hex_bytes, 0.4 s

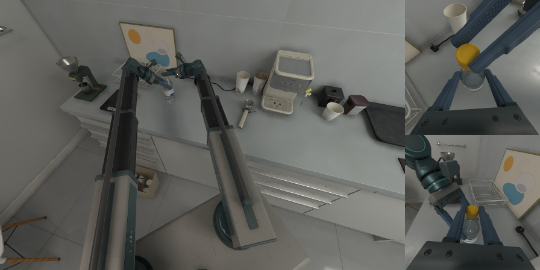R -215 541 859, -82 36 44, 48 0 88, 30. L -222 626 859, 59 72 36, 52 0 -86, 61. Camera 760, 0 80 60, 100 0 0

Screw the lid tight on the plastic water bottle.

7F27F77FE3967F99C4FFF80080180080080080054C
